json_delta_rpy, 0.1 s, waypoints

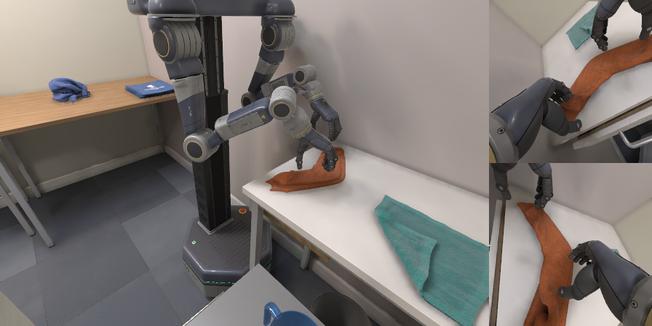R 426 17 919, 2 2 -100, 61 79 3, 65, tips 15 7 124, 21 87 125, 4 87 125, -13 88 122, -28 89 109. L 342 200 926, 4 0 -100, -100 1 -4, 50, tips 15 -14 124, 21 -79 125, 4 -79 125, -13 -80 122, -28 -82 110. Base. Camera 728 -557 1313, -62 58 -54, 68 74 1

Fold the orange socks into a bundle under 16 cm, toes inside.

{"right": {"position": {"x": 9.9, "y": 19.6, "z": 0.7}, "rotation": {"roll": 0.4, "pitch": 0.1, "yaw": 13.5}, "thumb": {"thumb_x": 0.1, "thumb_y": -0.3, "thumb_z": 0.0}, "index": {"index_x": 0.0, "index_y": 0.2, "index_z": 0.0}, "middle": {"middle_x": 0.0, "middle_y": 0.2, "middle_z": 0.0}, "ring": {"ring_x": 0.0, "ring_y": 0.2, "ring_z": 0.0}, "little": {"little_x": 0.1, "little_y": 0.0, "little_z": 0.0}}, "left": {"position": {"x": -22.2, "y": 2.0, "z": -0.3}, "rotation": {"roll": 0.0, "pitch": 0.3, "yaw": 0.0}, "thumb": {"thumb_x": 0.1, "thumb_y": 0.3, "thumb_z": 0.0}, "index": {"index_x": 0.0, "index_y": 0.8, "index_z": 0.0}, "middle": {"middle_x": 0.0, "middle_y": -0.1, "middle_z": 0.0}, "ring": {"ring_x": 0.1, "ring_y": 0.4, "ring_z": 0.0}, "little": {"little_x": 0.1, "little_y": -0.2, "little_z": 0.0}}, "base": {"forward": -0.3, "left": -0.3, "turn_left": 0.0}}
